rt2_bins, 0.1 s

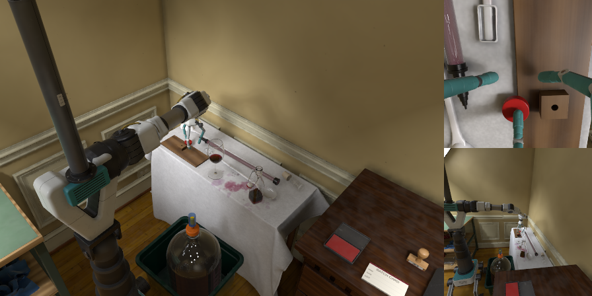R 295 -812 734, 0 0 -100, 60 80 0, 64, tips 0 -38 200, 33 19 199, -33 19 199. Base. Camera -787 329 1992, 47 -61 -64, -79 -62 2

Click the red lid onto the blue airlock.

0 128 128 128 128 128 128 161 128 128 128 128 128 128 128 128 128 128 128 128
